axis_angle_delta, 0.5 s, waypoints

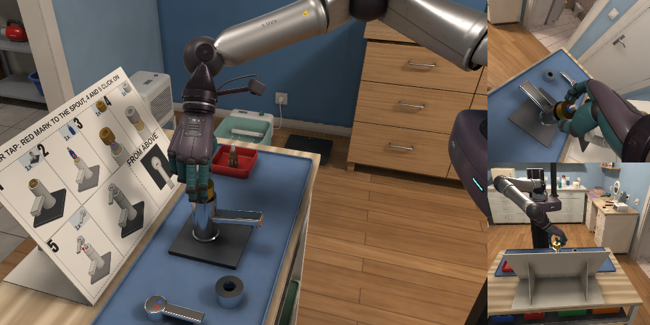R 603 14 139, 1 -1 -100, 6 100 -1, 45, tips 15 17 124, 24 77 125, 7 77 125, -10 41 66, -22 39 59. Base. Camera 478 631 614, 7 -83 -56, -100 -8 0

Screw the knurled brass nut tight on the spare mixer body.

position: -0.2 0.1 0.0; rotation: 0.00 0.01 1.00 72.8; gripper: 4.5; thumb: 0.0 0.0 0.0; index: 0.0 0.0 0.0; middle: 0.0 0.0 0.0; ring: 0.0 0.0 0.0; little: 0.0 0.0 0.0
base: 0.0 0.0 0.0
